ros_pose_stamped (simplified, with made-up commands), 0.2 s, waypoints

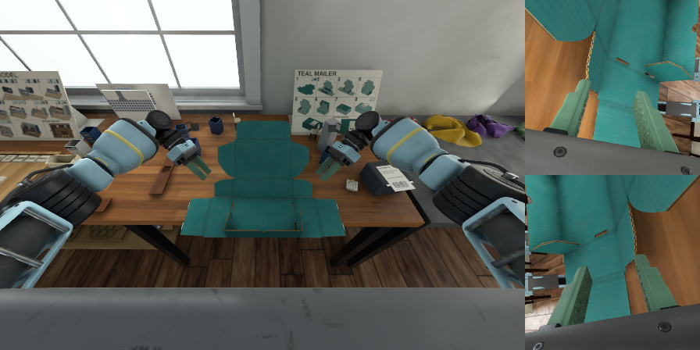R 559 -207 895, -37 63 -69, 88 -1 -48, 46. L 561 199 898, -37 -63 -68, -88 0 48, 46. Base. Head 0 50. Camera 165 0 1360, 64 0 -77, 0 -100 0
right_pose: {position: {x: 0.5587, y: -0.2072, z: 0.8947}, orientation: {x: -0.707, y: -0.587, z: -0.065, w: 0.390}}
right_gripper: {position: 0.0462}
left_pose: {position: {x: 0.5608, y: 0.1992, z: 0.8977}, orientation: {x: 0.705, y: -0.587, z: 0.066, w: 0.392}}
left_gripper: {position: 0.0458}
base: {forward: 0.0000, left: 0.0000, turn_left: 0.000}
head: {pan: 0.000, tilt: 0.873}

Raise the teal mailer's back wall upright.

right_pose: {position: {x: 0.5600, y: -0.1992, z: 0.8856}, orientation: {x: -0.706, y: -0.587, z: -0.065, w: 0.390}}
right_gripper: {position: 0.0682}
left_pose: {position: {x: 0.5617, y: 0.1933, z: 0.8880}, orientation: {x: 0.705, y: -0.588, z: 0.065, w: 0.391}}
left_gripper: {position: 0.0678}
base: {forward: 0.0000, left: -0.0001, turn_left: 0.000}
